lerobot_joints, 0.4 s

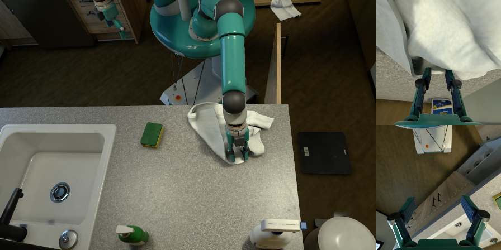R joints -42 36 77 -15 81 46, 435 59 1078, 0 0 -100, 0 100 0, 96. L joints 52 34 68 -19 41 13, 418 718 896, 20 30 -93, -84 55 0, 32. Torso joints 516. Camera 701 983 1821, -22 -46 -86, -75 64 -15
{"right_j1.pos": -41.8, "right_j2.pos": 36.2, "right_j3.pos": 76.6, "right_j4.pos": -15.0, "right_j5.pos": 81.2, "right_j6.pos": 45.9, "right_grip.pos": 100, "left_j1.pos": 51.8, "left_j2.pos": 34.3, "left_j3.pos": 68.5, "left_j4.pos": -19.1, "left_j5.pos": 41.2, "left_j6.pos": 13.3, "left_grip.pos": 34, "t1.pos": 515.7}

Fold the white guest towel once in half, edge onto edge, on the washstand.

{"right_j1.pos": -41.8, "right_j2.pos": 36.2, "right_j3.pos": 76.6, "right_j4.pos": -15.0, "right_j5.pos": 81.2, "right_j6.pos": 46.0, "right_grip.pos": 100, "left_j1.pos": 52.1, "left_j2.pos": 34.8, "left_j3.pos": 68.6, "left_j4.pos": -19.1, "left_j5.pos": 40.4, "left_j6.pos": 13.3, "left_grip.pos": 23, "t1.pos": 515.6}
